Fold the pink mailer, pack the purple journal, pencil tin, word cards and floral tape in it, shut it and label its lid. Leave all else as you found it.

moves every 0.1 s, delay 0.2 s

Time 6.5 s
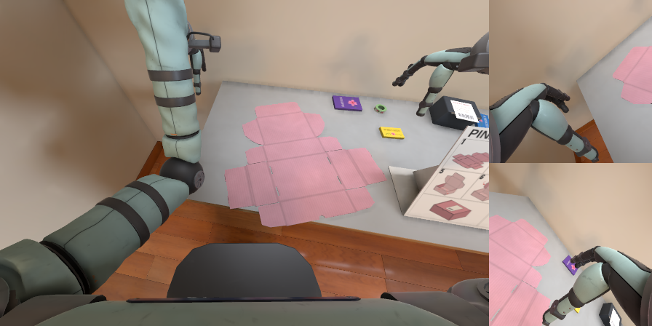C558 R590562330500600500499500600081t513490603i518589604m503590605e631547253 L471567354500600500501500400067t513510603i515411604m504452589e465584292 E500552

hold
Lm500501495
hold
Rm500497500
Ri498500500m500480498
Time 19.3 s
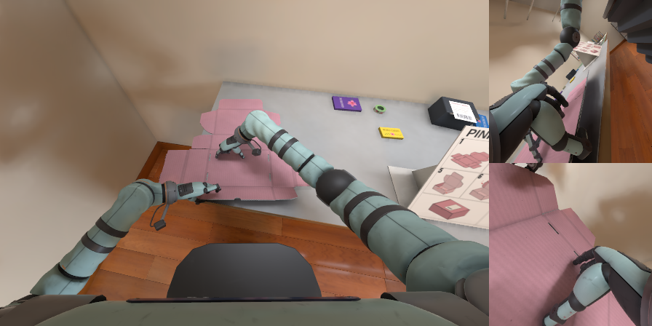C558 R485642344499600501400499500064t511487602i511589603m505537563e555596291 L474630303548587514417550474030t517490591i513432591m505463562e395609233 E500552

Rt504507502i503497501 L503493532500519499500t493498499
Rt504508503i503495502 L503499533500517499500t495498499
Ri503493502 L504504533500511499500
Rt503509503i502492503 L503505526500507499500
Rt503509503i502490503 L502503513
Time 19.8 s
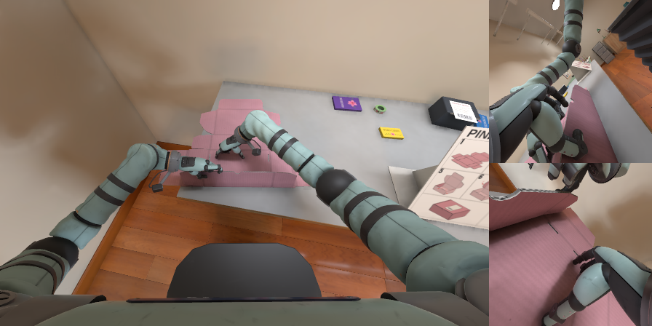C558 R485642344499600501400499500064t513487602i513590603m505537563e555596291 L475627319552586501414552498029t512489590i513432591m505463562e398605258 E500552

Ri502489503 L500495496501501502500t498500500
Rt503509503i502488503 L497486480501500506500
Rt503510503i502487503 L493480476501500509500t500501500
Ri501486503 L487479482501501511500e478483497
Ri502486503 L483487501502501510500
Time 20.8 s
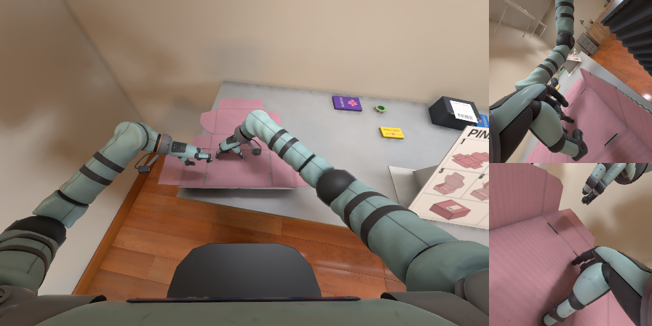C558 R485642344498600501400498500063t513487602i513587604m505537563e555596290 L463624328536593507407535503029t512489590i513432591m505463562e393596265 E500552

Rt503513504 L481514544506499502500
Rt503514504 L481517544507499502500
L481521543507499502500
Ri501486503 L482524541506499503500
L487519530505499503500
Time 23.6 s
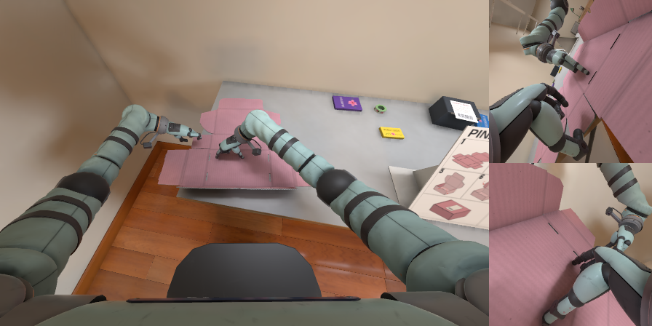C558 R485642344499600501400499500061t513489603i513588604m505537563e555596290 L448638361532592521405531508029t513489590i513432591m505463562e410591286 E500552

hold
Rt504518504
hold
hold
hold
Rt504519504
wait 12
Rt504518504
hold
Rt504517504
hold
hold
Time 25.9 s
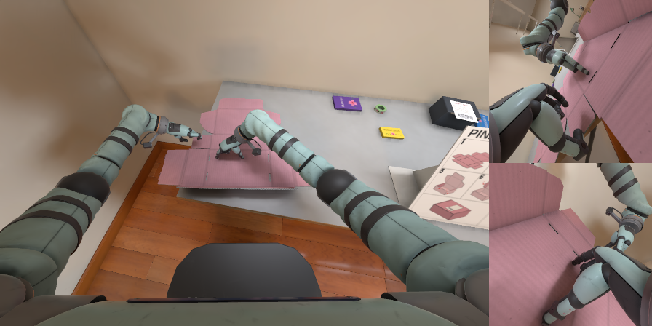C558 R485642344499600501400499500061t513489603i513588604m505537563e555596290 L448638361532592521405531508029t513489590i513432591m505463562e410591286 E500552

hold
Rt504516504 L500509502500501498500
L501519503500502497500
L504518502500501497500
L508513500500500498500
L513506499500500499500
L517500500
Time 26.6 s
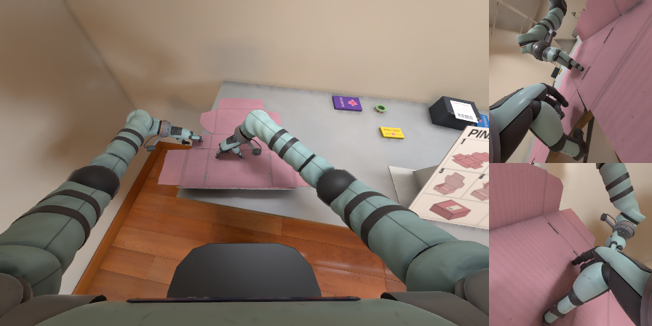C558 R485642343499600501400499500061t513489603i513588604m505537563e555596290 L449645362536591520407535509029t513489590i513432591m505463562e417590290 E500552

L515495500500500503500
Rt504515504 L512490500500499506500
L510483500498498507500
L513475500495499506500
L520471500494499503500t500499500
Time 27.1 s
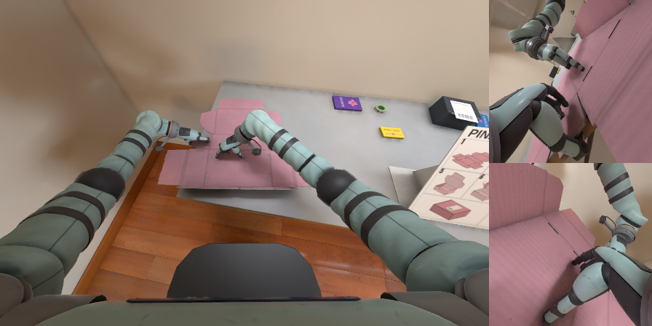C558 R485642343499600501400499500061t513489603i513588604m505537563e555596290 L456644362531593520405530508030t513490591i513432591m505463562e416592288 E500552

Rt503515504 L528470500494500501500t500498500
Rt503514504 L535478500494500500500
L539488500494500500500
L539501500494500500500
L537512500494500500500
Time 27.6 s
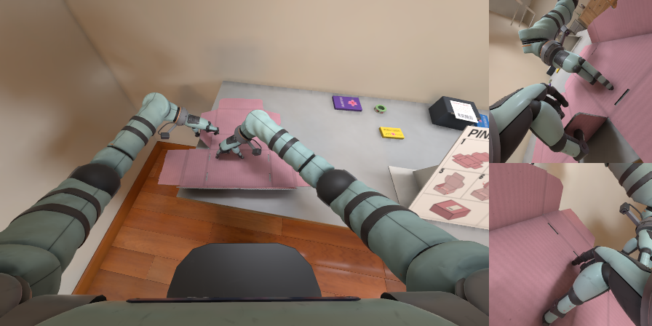C558 R485642343499600501400499500061t513489603i513587604m505537563e555596290 L472631361526596509404526504029t513489591i513432591m505463562e419588292 E500552

L531524500494500500500t500499499
Rt504514503 L524529500494500500500
L513519499
Rt504513503 L503503499
L493488500
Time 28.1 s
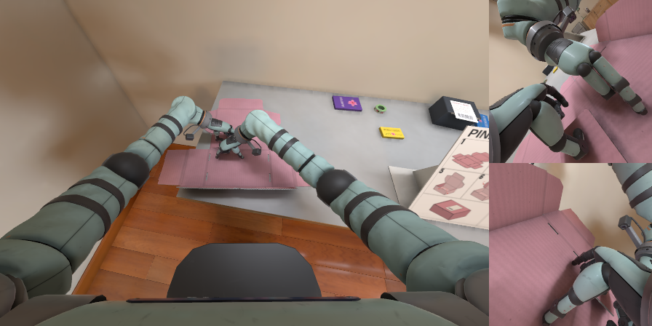C558 R485642344499600501400499500061t513489603i513587604m505537563e555596290 L486641362526596499404526501028t513488590i513432591m505463562e436585297 E500552

R502509499t504514503 L485472501t501499500i500503500
L480464500t501496500i501505500
L477464498e470493498
Rt503514504 L477464492i501505500
L479464486501501499500t500498500i500505500
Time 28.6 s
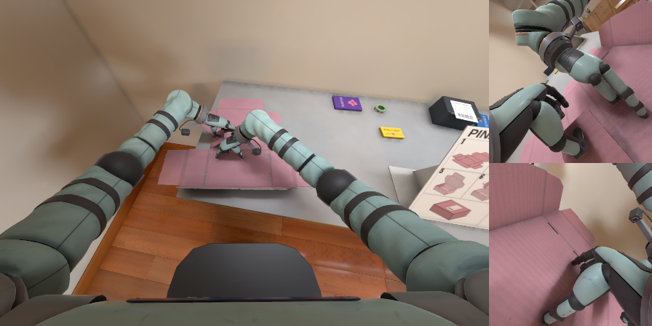C558 R485642344499600501400499500061t513489603i513587604m505537563e555596290 L480629362526597500403526501024t513486590i514436591m505463562e424585296 E500552

Rt503515504 L478466478503501498500i500505500
L476469470506501496500t500503500i501505500
L471477466510502494500i501505500
L467487464512504493500i501505500
L466500463513504492500i500505500
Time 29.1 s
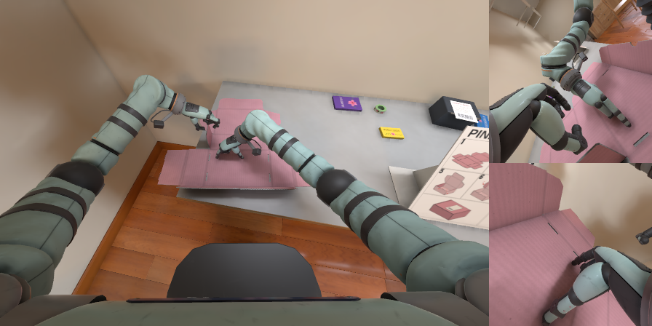C558 R485642344499600501400499500060t513489603i513587604m505537563e555596290 L467611350530595508404529504019t513485590i514443592m505463562e401587283 E500552

L468511461513503492500t499501500i500505500
Rt503514503 L471519461512503492500i500505500
Rt503513503 L475523460511503492500i501505500
L478526460510503492500t500501500i501505500
L481528460509503492500i500505500
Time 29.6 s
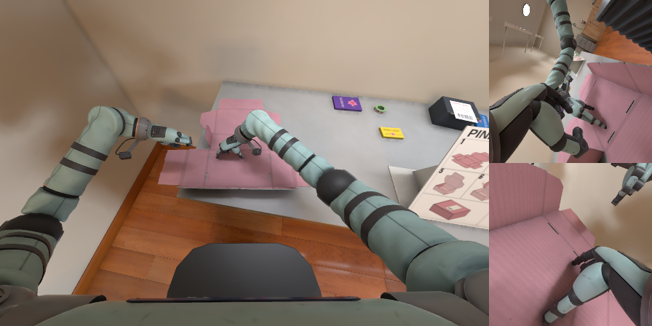C558 R485642344499600501400499500060t513489603i513587604m505537563e555596291 L449616328545584530411541519018t513487590i515451592m505463562e389598254 E500552

L484530460509502493500i500505500
L486531460508502493500t500499500i500502499
L487531460507502493500t501490499i502508495m500500498
Rt503514504 L488528463506502494500t501496500i501502499m500500501
L493517478504501497500t501497500m500500501
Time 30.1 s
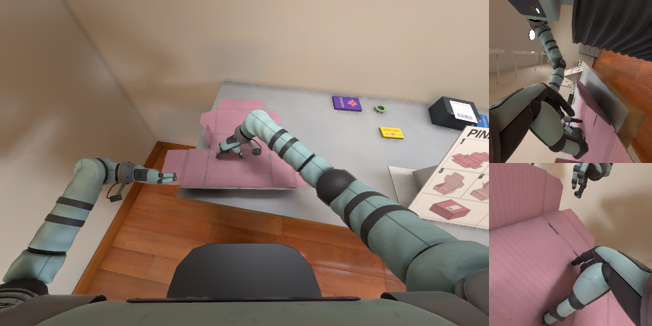C558 R485642344499600501400499500061t513489603i513587604m505537563e555596291 L441630309556572540417548529015t513487590i516456591m505463562e392607227 E500552

Rt503515504 L498505493t501497500m500500501
Lt500496500i499499501
Lt500496500
Lt500496500
Lt501495500
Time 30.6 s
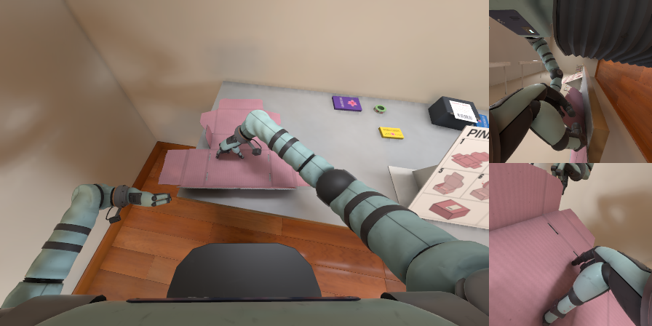C558 R485642344498600501400498500060t513489603i513587604m505537563e555596291 L439636301560568543420550533006t514479590i517458591m505463562e393607221 E500552

L501499501
Rt503514503 Lt500495500
Lt500495500
Rt503513503 Lt500494500
Lt500495500
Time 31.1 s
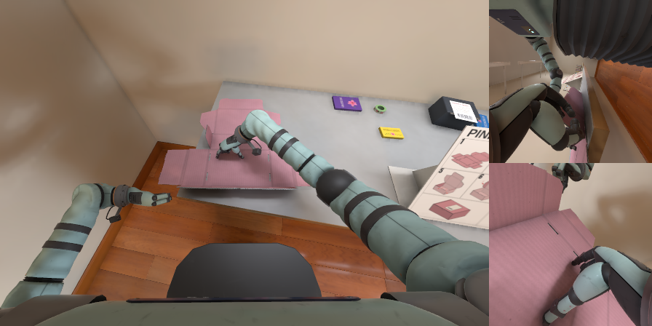C558 R485642344499600501400499500060t513489603i513587604m505537563e555596291 L439636301560568543420550533000t515473590i516458591m505463562e393607222 E500552

Lt500495500
Lt500495500
Lt500495500
Lt501494496i501506496m500500498
Rt503514504 Lt500498498i500504498m500500497
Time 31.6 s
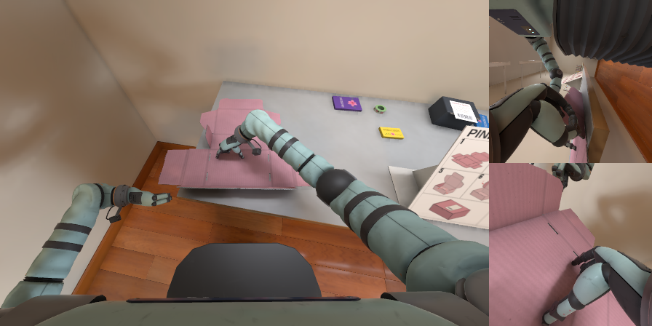C558 R485642344499600501400499500060t513489603i513587604m505537563e555596291 L439636301560568543420550533000t515466591i516457592m505463562e393607222 E500552

hold
Lm500500497
Lt501499499i501502499m500500497
hold
hold
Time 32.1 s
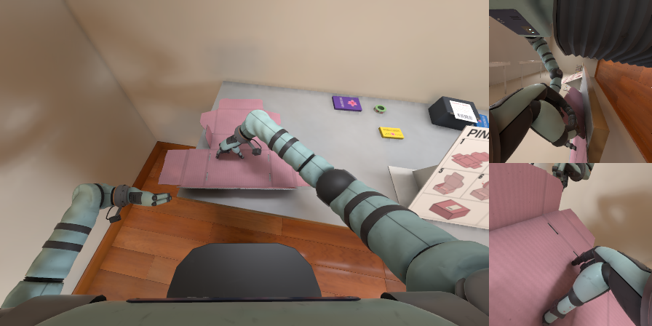C558 R485642344498600501400498500060t513489603i513587604m505537563e555596291 L439636301560568543420550533000t514467591i516458591m505463558e393607222 E500552

Lt500498499
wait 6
Rt503513503
hold
hold
hold
hold
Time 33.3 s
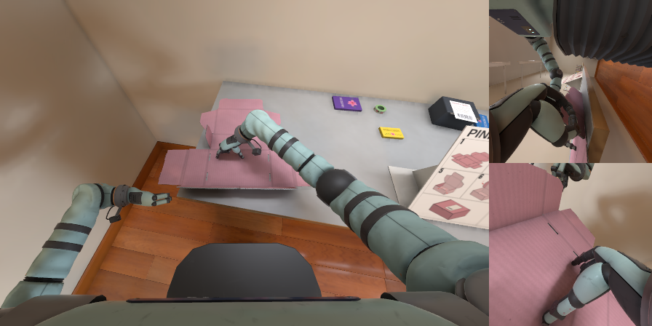C558 R485642344499600501400499500060t513489603i513587604m505537563e555596291 L439636301560568543420550533000t515467590i517458591m505463557e393607222 E500552

hold
Li500501499
hold
hold
hold
hold
hold
hold
Li500502499
hold
Rt503514504
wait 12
Rt503513503 L515506508
L527512516499500500500
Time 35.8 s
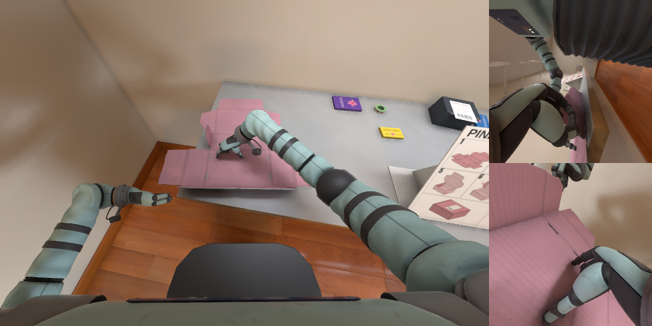C558 R485642344498600501400498500060t513489603i513587604m505537563e555596291 L439636301560568543420550533000t514467590i517458591m505463557e393607222 E500552

L524507523
L516499529
L512492532499499502500
L512487531497498503500
L517486528492498504500
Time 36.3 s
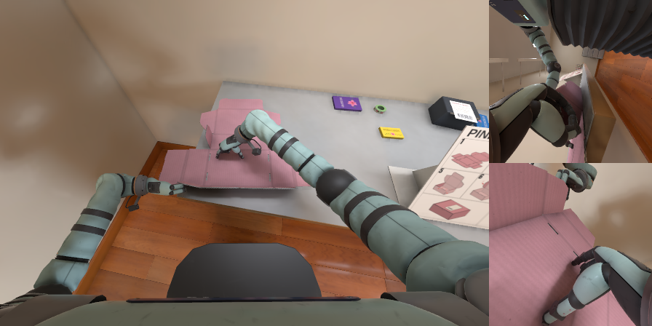C558 R485642344499600501400499500060t513489603i513586604m505537563e555596291 L449639314559569542419550532000t514467590i517458591m505463557e399612235 E500552

L524487525488498504500i500501499
L528490518485499503500t500499499
L530493510483499503500
L529495502482499503500
L528497496482499503500e507498516
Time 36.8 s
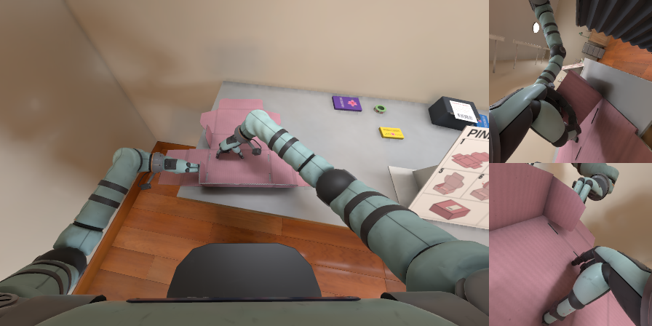C558 R485642344499600501400499500060t513489603i513586604m505537563e555596291 L462634325553581525415550518000t514467590i517458591m505463557e400609252 E500552

L528500490484499503500
L528503484488499503500
L524508478493500503500
Rt502514504 L519511475497500503500
L511507484499500502500
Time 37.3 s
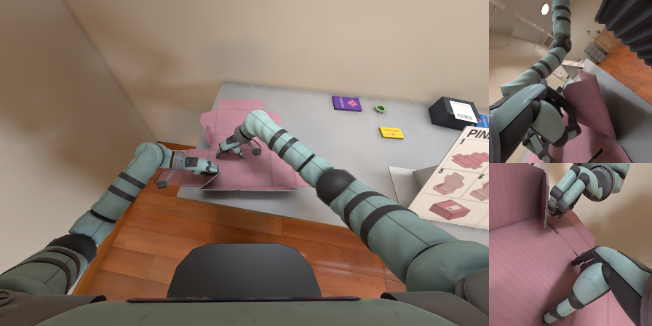C558 R485642344499600501400499500060t513489603i513586604m505537563e555596291 L476636317548588504412548504000t514467590i517458591m505463557e403610255 E500552

L503499496
L494485510501500500500t500498499
L487472520502500500500
L482464518501500503500
L478462512501500506500
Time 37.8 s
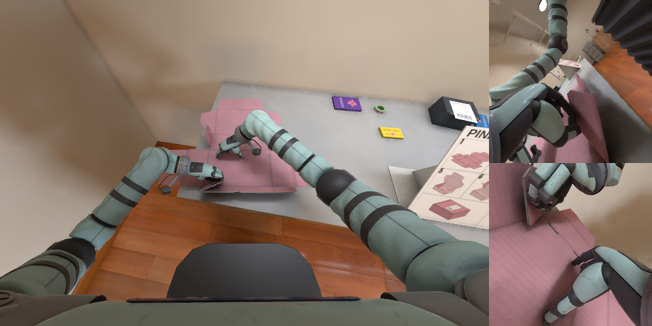C558 R485642344499600501400499500060t513490603i513586604m505537563e555596291 L476631318546588505411546504000t514467590i517458591m505463557e401608256 E500552

L473470512501500506500t500504501i499495501m500500501
L467482514499500505500t499514502i498483502m500501503
L462497517498500504500t497520501i497478501m500501504
L458509520498500502500t498518500i497480500
L455516518498500501500m500499503
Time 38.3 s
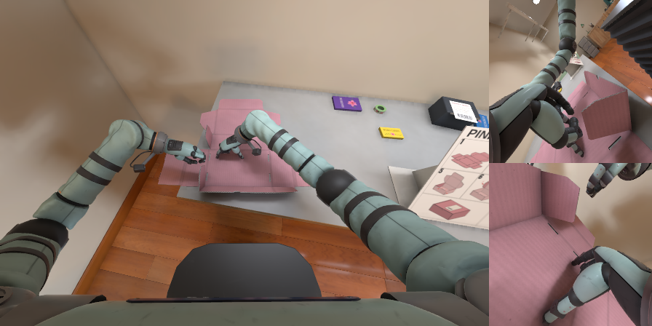C558 R485642344499600501400499500060t513490603i513586604m505537563e555596291 L459620325537593504407537504012t513478592i515444592m505464560e391596263 E500552

L455518515498500502500t500505499
Rt503513503 L456521512498500502500t501502499
L457525512498500502500
L459528513498500502500
L464527513
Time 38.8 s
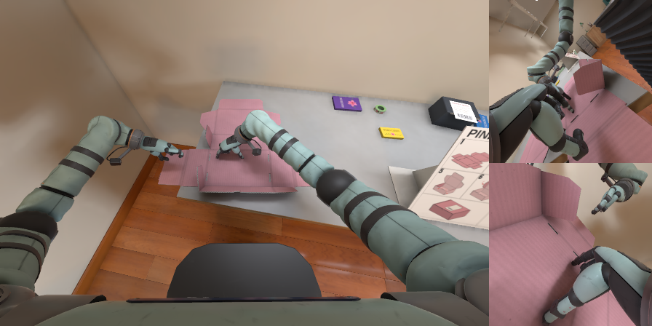C558 R485642344499600501400499500060t513489603i513586604m505537563e555596291 L434631333536593501407536503029t513489590i513432592m505463562e389592266 E500552

L479516509499499501500
L494505503
hold
hold
L501500500500500501500
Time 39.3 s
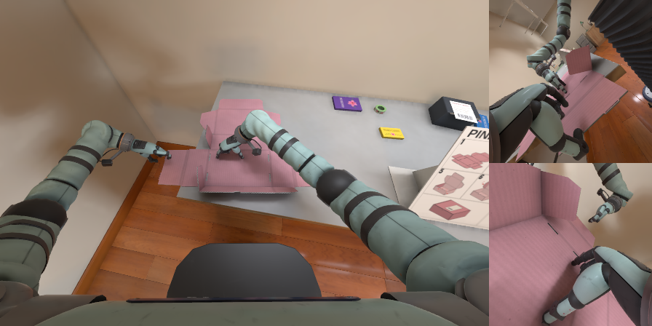C558 R485642344499600501400499500060t513489603i513586604m505537563e555596291 L424638337535593499407535501029t513489590i513432592m505463562e392591270 E500552

hold
hold
Rt502514503
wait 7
Rt502513503
Rt502512503
Rt502511503
hold
hold
hold
hold
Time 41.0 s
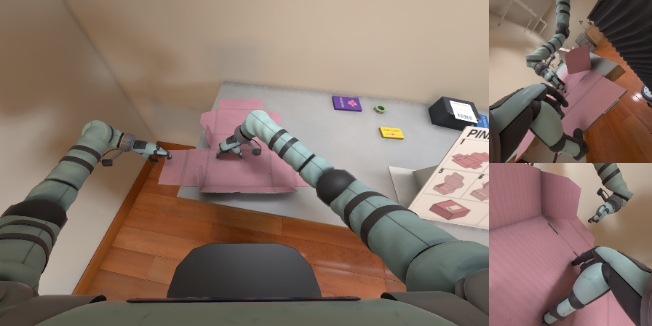C558 R485642344498600501400498500060t513489603i513586604m505537563e555596291 L424639337535594499406535501029t513489590i513432592m505463562e392591270 E500552

hold
hold
hold
hold
hold
Rt502511502
hold
hold
hold
hold
hold
Rt502510502
hold
hold
hold
hold
Rt502509502
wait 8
Rt501508502
L501500500
L501509500500500498500
L501518500500500496500
L505519500500500497500
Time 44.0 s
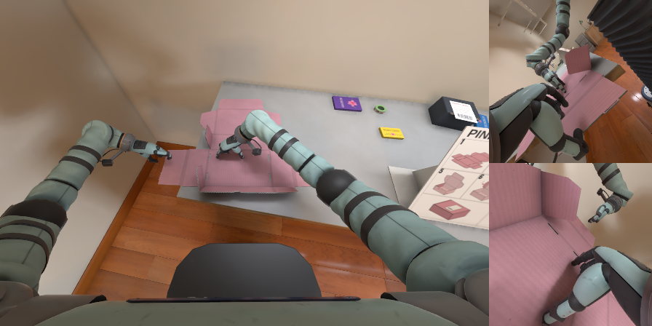C558 R485642344498600501400498500060t513489603i513586604m505537563e555596291 L424639337535594499406535501029t513489590i513432592m505463562e393592271 E500552

L509514500500500498500
Rt502508501 L514507500
L518501500
L515494500500500503500
Rt501507501 L511488500500500506500
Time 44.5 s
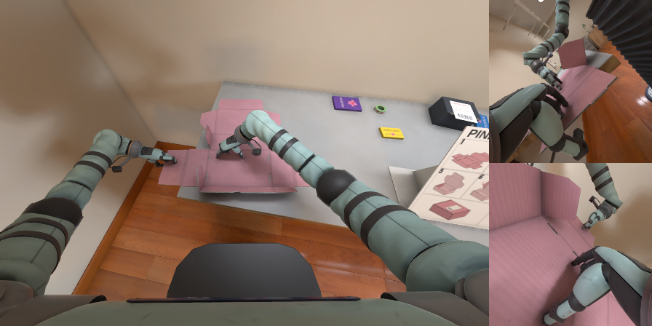C558 R485642344498600501400498500060t513489603i513586605m505537563e555596291 L429647337540592499408540502029t513489590i513432592m505463562e398596272 E500552

Rt501506501 L511479500500500507500
Rt501505500 L514471500500500507500
L516466500500500503500
L518465500500500498500
L521466500500500496500
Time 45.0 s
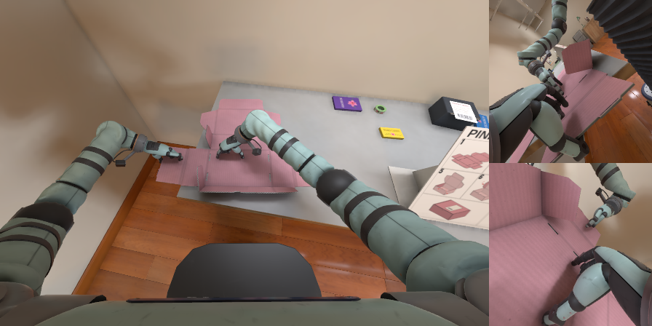C558 R485642344498600500400498500060t513488602i513586605m505537563e555596291 L435637337529596500404529502030t513490591i513432592m505463562e393592269 E500552

L523467500499500496500t499498500
Rt501506501 L526470500499500496500
L528473500500501496500
L530476500500500496500
Rt501507502 L533480500500500495500
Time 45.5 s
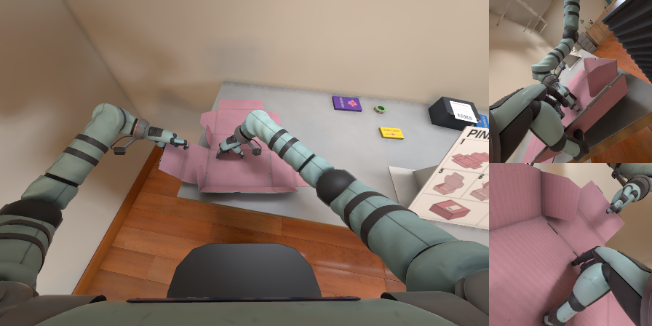C558 R485642344498600500400498500060t513489601i513586605m505537563e555596291 L447619336535594499406535501029t512489591i513432592m505463562e391590271 E500552

L535485500500500494500
L536490500500500493500
L537496499499500489500
Rt501508502 L532500499500500488500
L504497500t500499499
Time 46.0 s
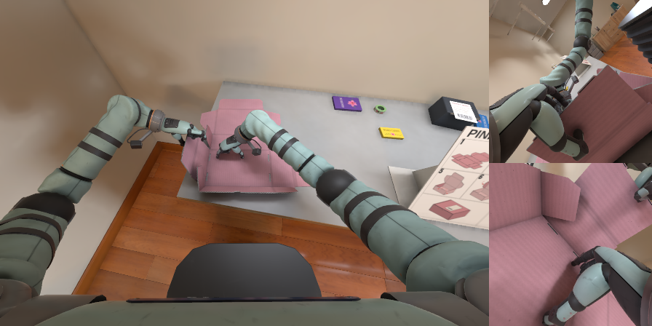C558 R485642344499600500400499500060t513489602i513586605m505537563e555596291 L466611336545589499411545501029t512489591i513432592m505463562e398593275 E500552

Rt501507501 L475491501500500499500m500502500
L460488501500500502500t501498499m500502500
R503507499 L457490501500500504500
R503493499 L458493501500500505500
R506479500t500508503i500489503 L464495501500500505500t500503501i500498500
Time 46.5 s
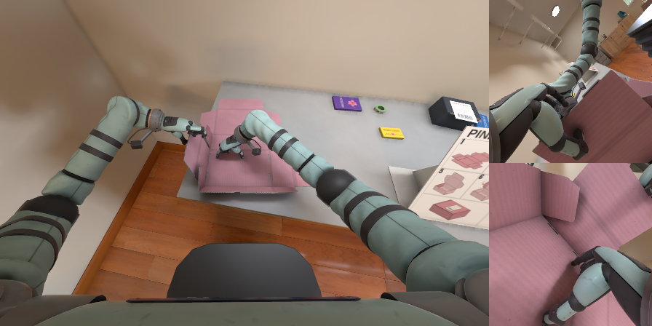C558 R485642344499600500400499500060t513489602i513586604m505537563e555596291 L459607336550587500413550502028t513488590i513432592m505464562e393590272 E500552

R519476503501501502500t500508499i499494494 L491499499501500507500t500509507i500492507
R533484506502500503500t500512491i499494486 L522505497502500509500t500512512i500487513
R542490509502500503500t500513487i500495485 L542511499503499510500t499515512i500487512
R545493511502500503500t499509488i500497489 L549515502504499511500t501514506i501490505
R544494513502500503500t500509498i501493499m500500499 L548519504504499512500t502510502i501493500
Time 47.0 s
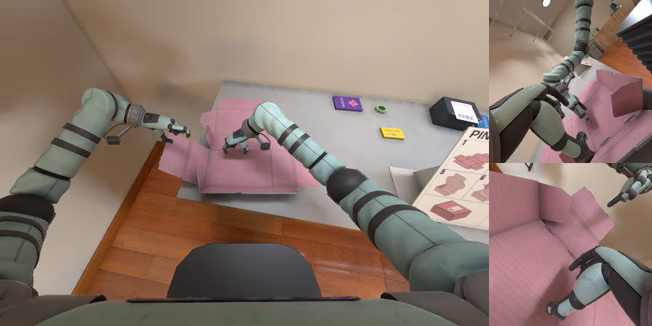C558 R495634345497600502400497500036t514505600i513569598m505537563e567596290 L454608336538593501407538502043t513498599i512420602m505464563e392588272 E500552

R543494513502500503500t500498499i500500499m500499500 L546521505504499513500t500504500e530509519
R543495513502500502500t500501499i500498499 L545523505504499513500t499503500
R543498513502500502500t500499497i500502498 L545525504505499512500
R543503512502500503500 L545526502505499512500
R543508512503500503500i500502500 L542526501504499511500
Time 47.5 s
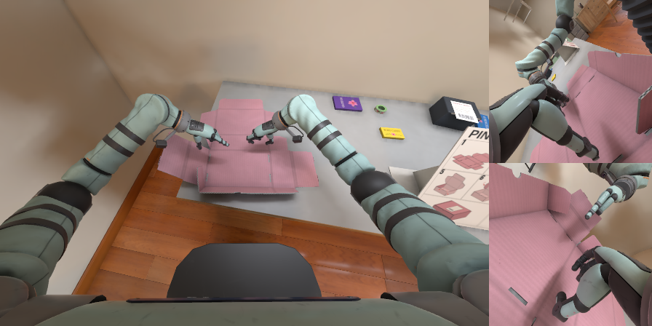C558 R519632353491599506400491500028t513511592i513566591m505536562e579594288 L478621339515598508401515502060t513510603i513411604m505464563e407592282 E500552

R541513511503500502500 L529529500503499507500
R536516509502500502500 L514531499
R521510505 L505528498
L501524498
L499519498
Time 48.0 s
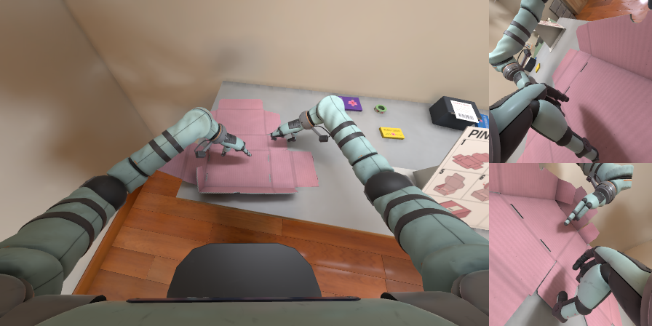C558 R539638359485598510401485500028t513511590i513568591m505536563e583593287 L493637340502599513400502502061t513511603i513411604m505464563e419597284 E500552

R499499498 L499514499
L498511499500500501500
Lt502497501
Lt503496501i501500500
Lt503496502
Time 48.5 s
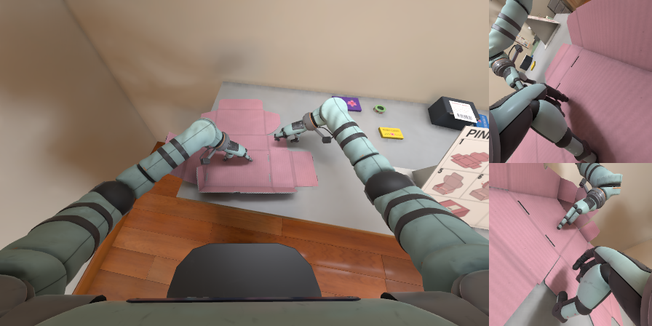C558 R540638360486598510401486499028t513511590i513568591m505536563e582593289 L494643341501599514400501502064t511513602i512411604m505464563e421599285 E500552

Lt503495502
Lt503494502
R499499501
R498499502 Lt504493502
hold
Lt504492503i501501501
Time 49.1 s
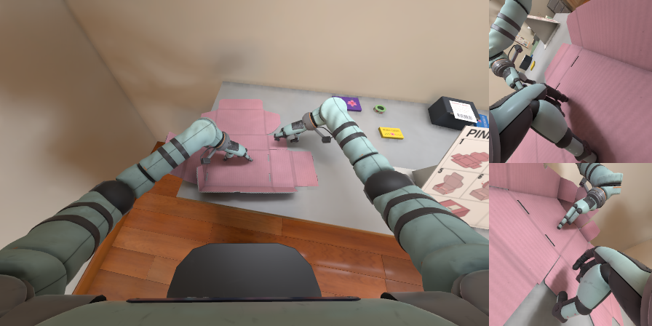C558 R540639361486598510401486499028t513511590i513568591m505536563e582593289 L494643341501599514400501502064t511513602i512411604m505464563e421598285 E500552

Lt504492503
Lt505491503i502501501
R500502500 Li502502501
R499508500
R498512501 Lt505491503
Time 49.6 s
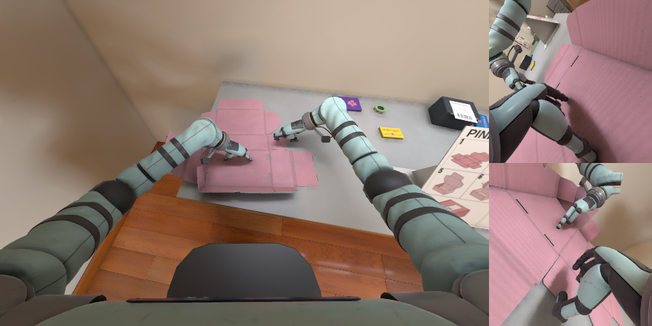C558 R540639361486598510401486499028t513511590i513568591m505536563e582593289 L494642341501599514400500502063t512512603i513410603m505464563e421598285 E500552

R498513501 Lt505490503
R496510501 Li502503501
R491504501 Lt505490503i501503501
R490498500
R494496500 Lt505489503
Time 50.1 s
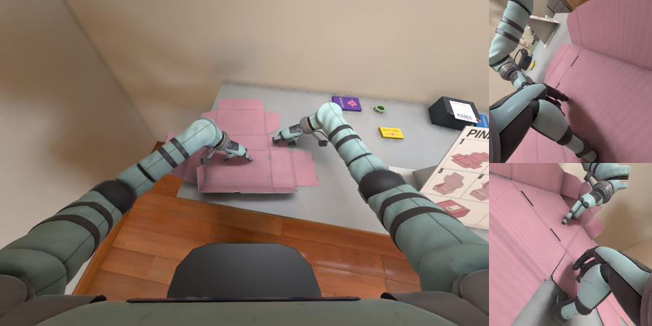C558 R538645361486598510401486499028t513511590i513568591m505536563e578594290 L494642341501599514400500502063t512512603i513410604m505464563e421598285 E500552

R496494500
R497491500500500501500 Lt505488504i501502501
R496488500500500502500 Lt505487504
R494484500500500503500
R492481500500499504500t499503499 Lt505487504
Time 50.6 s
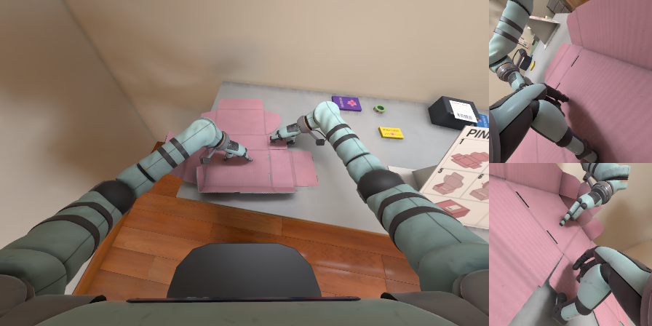C558 R536642361485598510401485500030t513509591i513568591m505536563e579593289 L494642341501599514400501502063t512513602i513411604m505464563e421598284 E500552

R490480500500499504500 Lt505487504i501503501
R487481500500500504500t499504498 Lt505486504
R484483501500500503500t499505498
R490492501500499503500 Lt506486504
R502505500 Li501504502
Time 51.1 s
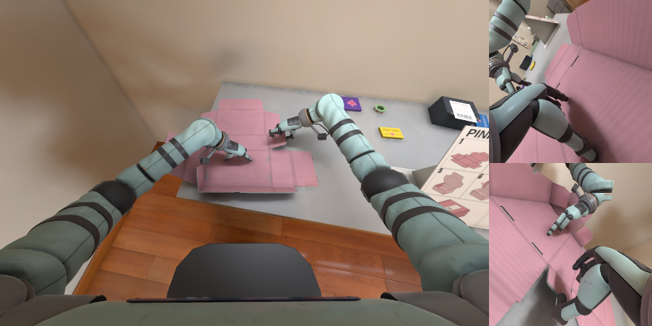C558 R533632361480597511402480499030t513510591i513568591m505536563e580592290 L493643341501599514400501502062t512511603i513410603m505464563e421598285 E500552

R510514500
R514519501t500502499 Li501505502
R513521501
R510523500t500500499 Li501505502
R504519500t500498501 Lt506486504
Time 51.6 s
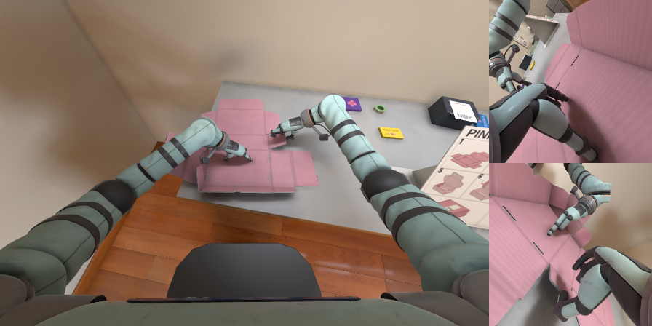C558 R537638361477597510403477498025t513514590i513568591m505536563e580593289 L494642341501599514400501502062t512511603i513410603m505464563e421598285 E500552

R495509500t500497501
R487501500 Li501506502
R481499500500500501500 Lt506485504
R480490501499500502500
R482476501498500502500
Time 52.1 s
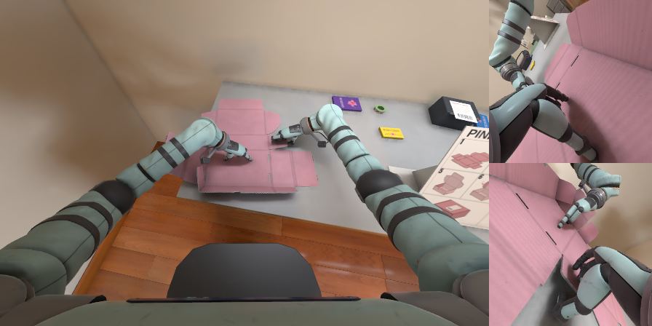C558 R535643361477597510403477498028t513512590i513568591m505536563e577594290 L494642341501599514400501502062t513511603i513410603m505464563e421598285 E500552

R480470500497500502500
R474473501497500501500 Li501507503
R469480501497500501500
R465489501497500500500
R464500501497500500500 Lt506485503i501507502
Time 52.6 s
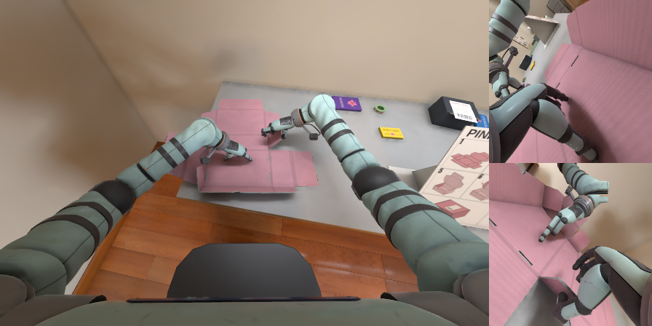C558 R523632361474596506403474499029t513511591i513568591m505536563e574592292 L494642341501599514400500502062t513511603i513410604m505464563e421598285 E500552

R466510501498500500500
R470520501498500500500 Lt507484503
R476527501498500500500
R485524500498500500500
R494512499 Lt507483504i501505502
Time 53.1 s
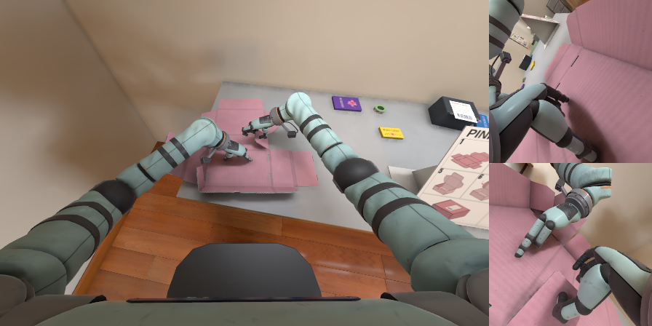C558 R505637362474597501403474500028t513511591i513568591m505536563e559589296 L494642341501599514400500502062t513512603i513412604m505464563e421598285 E500552

R503493500
R511478500 Lt507483504
R518466500t501505500i500495500 Lt507482504
R522463499
R522464494501500501500
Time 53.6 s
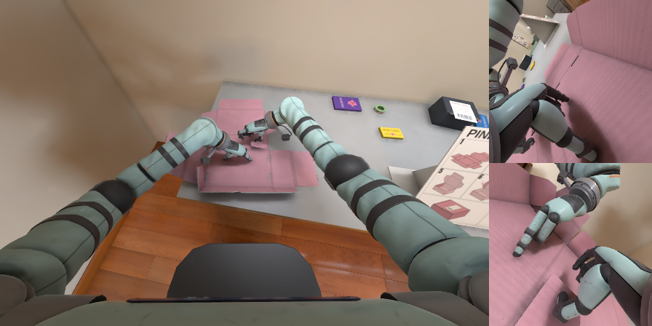C558 R506635362474597501403474501028t513511590i513568591m505536563e563589296 L494642341501599514400500502061t513511603i513411604m505464563e421598285 E500552

R519466485504499502500i501495500
R516468474508498504500t500502500i500495500
R514469464512497505500i500495500
R517474460514496507500t500502500i500495500
R523481461515496508500t501503500i501495500
